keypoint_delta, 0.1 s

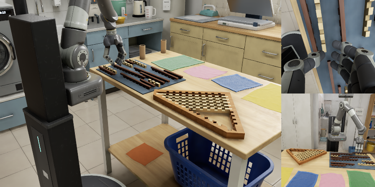R -166 530 1636, 7 100 3, 90 -7 44, 14, tips 0 -20 175, 30 18 178, 0 18 178, -30 18 178. Base. Camera 612, -1 42 91, 100 2 0

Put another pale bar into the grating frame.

R468508536496500497499499510t500500500i500499500m500499500r500500500 B500500500
